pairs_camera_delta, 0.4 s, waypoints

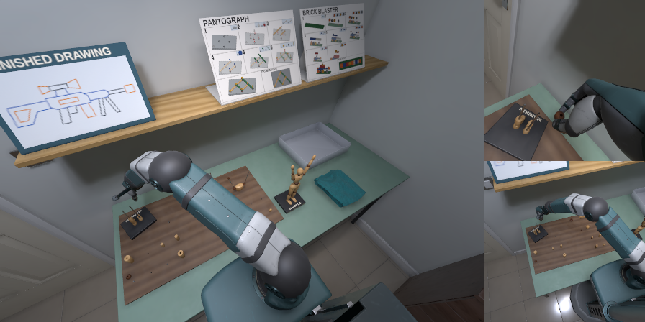R -515 171 865, -11 77 62, -70 -51 51, 7, tips 15 31 124, 15 62 126, 6 44 66. Base. Head -28 47. Camera 947, 0 -68 -73

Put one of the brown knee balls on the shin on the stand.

position x=-34 y=+30 z=-32 rotation rx=+0.2 ry=-3.0 rz=-3.2 grip=-7 thumb thumb_x=+1 thumb_y=+6 thumb_z=-1 index index_x=+1 index_y=-5 index_z=-2 middle middle_x=+0 middle_y=+0 middle_z=+1 | base forward=+0 left=+0 turn_left=+0.0
